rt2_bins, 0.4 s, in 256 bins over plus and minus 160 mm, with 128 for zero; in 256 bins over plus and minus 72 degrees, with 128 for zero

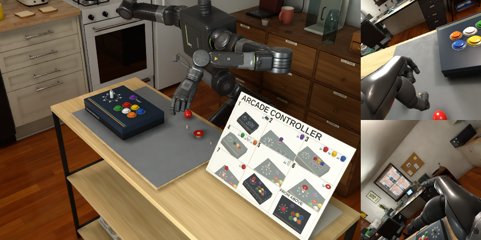R 395 -114 469, 34 94 -3, 93 -33 16, 96, tips 15 -12 123, 21 106 124, 4 106 125, -13 107 122, -28 104 102. L 413 432 84, 9 -12 -99, -83 -56 -1, 32, tips 15 -14 113, 15 -79 114, 6 -44 74, -10 -40 66, -22 -39 59. Camera 1039 1645 909, -39 -75 -54, -89 46 0

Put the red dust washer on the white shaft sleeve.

0 128 128 128 128 128 128 0 128 128 128 128 128 128 128 128 128 128 128 128 128 128 128 97 181 110 138 135 126 162 128 130 127 127 125 127 128 129 129 128 128 129 128 128 128
